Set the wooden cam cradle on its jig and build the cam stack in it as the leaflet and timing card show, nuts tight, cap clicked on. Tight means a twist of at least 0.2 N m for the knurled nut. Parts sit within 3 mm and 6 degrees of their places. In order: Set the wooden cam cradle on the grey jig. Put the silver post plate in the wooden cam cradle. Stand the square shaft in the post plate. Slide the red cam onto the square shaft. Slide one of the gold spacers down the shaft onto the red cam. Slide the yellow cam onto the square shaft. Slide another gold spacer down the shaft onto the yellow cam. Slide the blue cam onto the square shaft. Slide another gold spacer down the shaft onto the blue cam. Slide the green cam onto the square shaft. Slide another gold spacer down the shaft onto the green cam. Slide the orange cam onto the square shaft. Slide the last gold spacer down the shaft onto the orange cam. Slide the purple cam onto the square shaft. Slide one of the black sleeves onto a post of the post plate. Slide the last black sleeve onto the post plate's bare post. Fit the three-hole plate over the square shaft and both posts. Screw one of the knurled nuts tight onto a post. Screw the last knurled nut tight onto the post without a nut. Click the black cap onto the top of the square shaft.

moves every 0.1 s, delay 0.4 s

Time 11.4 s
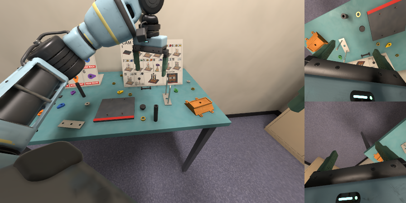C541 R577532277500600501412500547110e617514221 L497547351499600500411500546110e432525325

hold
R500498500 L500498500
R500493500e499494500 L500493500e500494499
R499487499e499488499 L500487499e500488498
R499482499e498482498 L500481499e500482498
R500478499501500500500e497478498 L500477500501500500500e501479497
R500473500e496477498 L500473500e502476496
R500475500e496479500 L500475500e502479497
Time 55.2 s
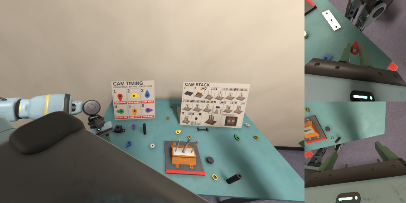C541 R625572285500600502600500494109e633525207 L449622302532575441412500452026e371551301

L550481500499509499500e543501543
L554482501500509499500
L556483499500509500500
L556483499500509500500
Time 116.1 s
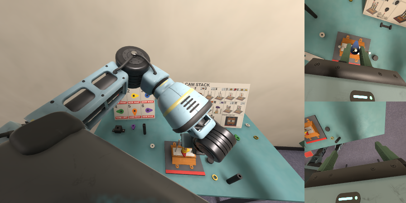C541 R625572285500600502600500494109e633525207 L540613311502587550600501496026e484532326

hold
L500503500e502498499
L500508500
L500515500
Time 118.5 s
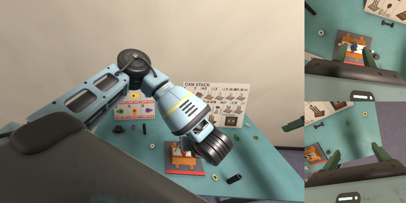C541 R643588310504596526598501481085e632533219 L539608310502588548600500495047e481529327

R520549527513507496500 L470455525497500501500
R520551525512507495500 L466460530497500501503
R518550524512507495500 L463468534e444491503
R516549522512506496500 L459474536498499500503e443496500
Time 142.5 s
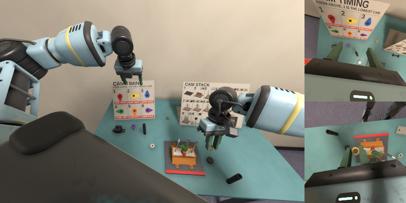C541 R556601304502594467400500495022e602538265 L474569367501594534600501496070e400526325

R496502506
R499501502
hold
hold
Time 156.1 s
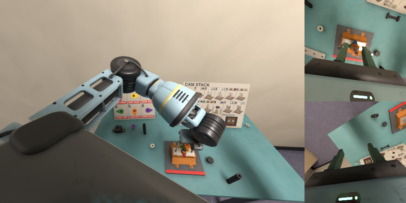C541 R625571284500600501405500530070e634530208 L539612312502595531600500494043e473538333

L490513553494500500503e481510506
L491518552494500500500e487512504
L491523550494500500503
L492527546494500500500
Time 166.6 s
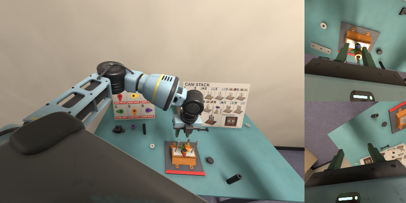C541 R625571284500600501405500530070e634530208 L531615323500600499600500499043e457545338

L452507533501497500500e454503497
L452509532501497500503e456504495
L451510530500497500500e458504492
L450515527500497501504e460506490
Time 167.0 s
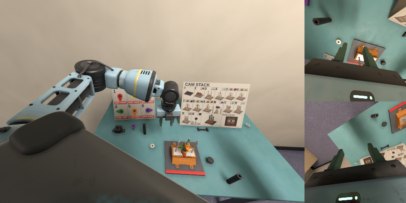C541 R625571284500600501405500530070e634530208 L512617339500600498600500503050e437544339

L451517525501497500500e463506489
L452521522501497500503
L454529515500497501500
L460533509500497500500
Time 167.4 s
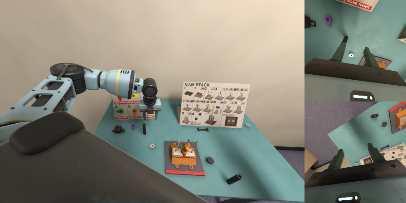C541 R625571284500600501405500530070e634530208 L490622352500600499600500508057e418546336

L471535500500497500500
L482532494501498500503
L492523493
L497514494500499500500
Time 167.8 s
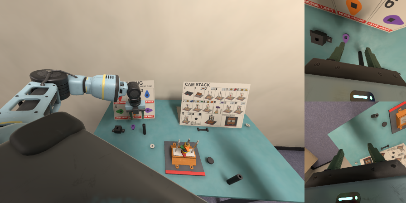C541 R624571284501600501405500530070e634530208 L470634359500600499599500512060e404551330

L500506497
hold
hold
L500500500
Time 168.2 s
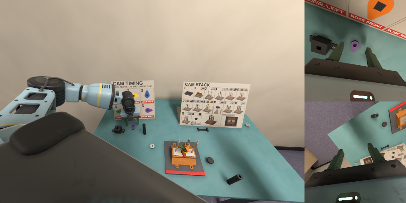C541 R624571284500600501405500530070e634530208 L465644356500600500599500514063e401555329

L500501500500500500481
L500506500500501500500
L500511501501502500478e505501502
L500512501
L500509501
L499507499
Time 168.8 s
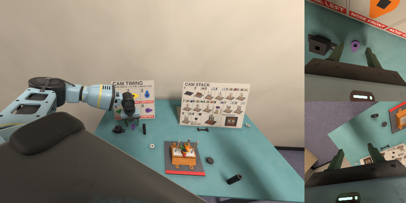C541 R624571284500600501405500530070e634530208 L465645356500600500599500515055e402556329

L500502500
hold
L500499500500500500483
hold
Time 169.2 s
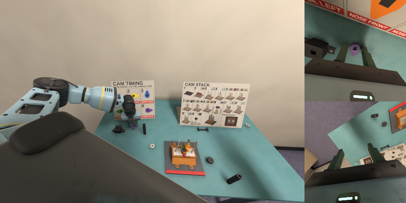C541 R625571284500600501405500530070e634530208 L465650357500600500599500513040e403557330

L500500500
hold
L500500500500500500495
hold
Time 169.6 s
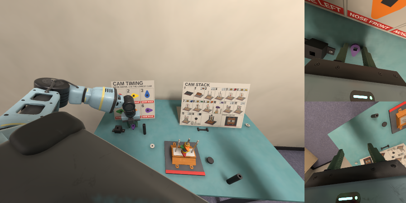C541 R625571284500600501405500530070e634530208 L465650357500600500599500513027e403557330

hold
L500495500
L501489500
L504480498500497500500
L506473496500493500500
L511466493500489500500
L515461490499485501500
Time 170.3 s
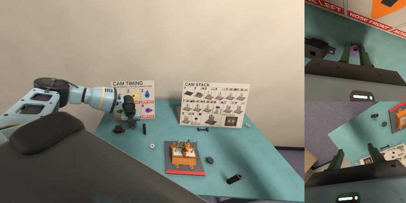C541 R625571284500600501405500530070e634530208 L465648357500600501599500513026e403556329

L521457487499483501500e507483504
L526455484500481500500e511481506
L530455482500480500500
L533459479499480500500
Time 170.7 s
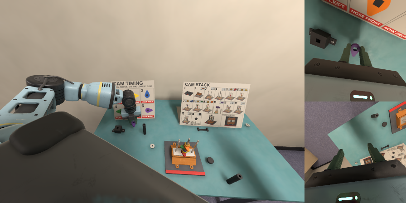C541 R625571284500600501405500530070e634530208 L469635354500600501597500526026e402551329

R500499500 L537463478499480500500
L540468476500480500500
L544474474500480500500e541483511
L546480472500480500500e546484510
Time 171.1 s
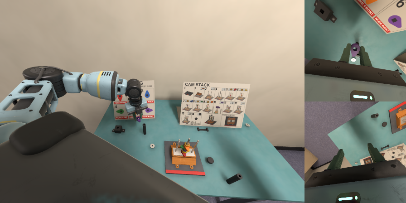C541 R625571284500600500405500530070e634530208 L481616347500600501585500553026e408544333

L548486471500480500500e549488508
L549491471499479500500e552492505
L549496471499479500500e553494501
L549501470500480500500e554497498
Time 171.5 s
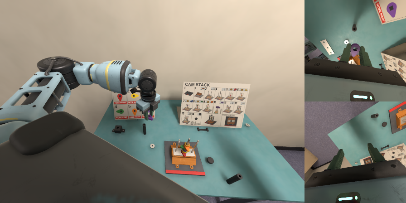C541 R625571284501600501405500530070e634530208 L499602336499600501565500576026e426537337

L548505470500480499500e553500495
L547506472500481499500
L540505476500484499500
L532505481500487500500
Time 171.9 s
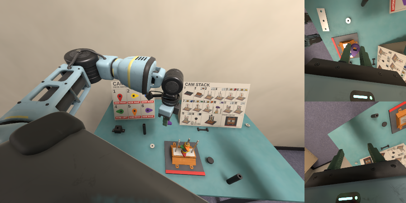C541 R625571284501600501405500530070e634530208 L521599323498600500538501592026e450534338

L522504487500490500500
L513502493500494499500
L506501497
hold
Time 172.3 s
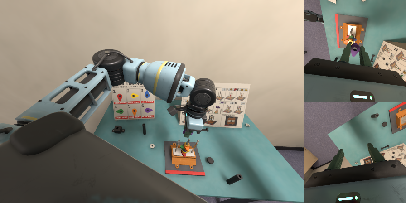C541 R624571284500600501405500530070e634530208 L540601311498600500512500599026e469535334

hold
hold
L494500501
L489501501
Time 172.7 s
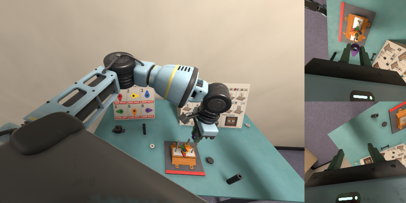C541 R625571284501600501405500530070e634530208 L545602308499600500505500600026e473536332

L487503501
L489505501
L494510501e497501501
L499514500
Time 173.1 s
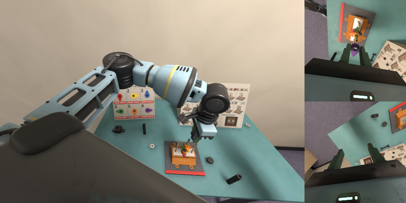C541 R625571284500600501405500530070e634530208 L543603309499600500505500600026e471536333

L501517500
L500519500
L500516500
L500510500
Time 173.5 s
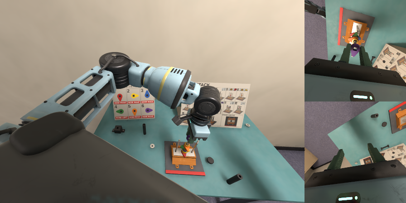C541 R625571284500600501405500530070e634530208 L540607309499600500505500600026e469537334

L500505500
hold
hold
L500500500
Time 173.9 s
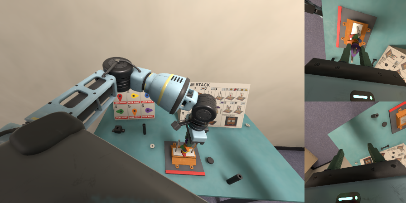C541 R625571284500600501405500530070e634530208 L540613309499600500505500600026e469541334

L500501500
hold
L501503499
L501505499
L500506500
L500505501
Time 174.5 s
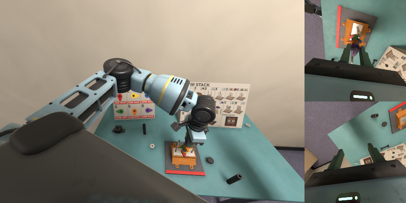C541 R625571284500600501405500530070e634530208 L540614309499600500505500600026e469541334

L500505500
L500505500
hold
L500500500
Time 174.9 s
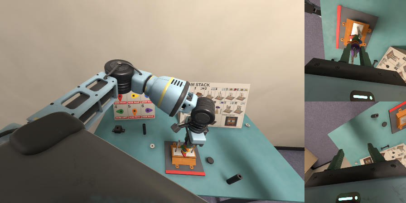C541 R625571284500600501405500530070e634530208 L540616309499600500505500600026e470543334

hold
hold
hold
hold
hold
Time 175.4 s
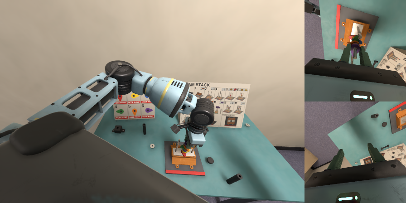C541 R625571284500600501405500530070e634530208 L540617309499600500505500600026e470543334

L499500500500500500515
L500499500500500500513
L500495500
L500489500
L500478500
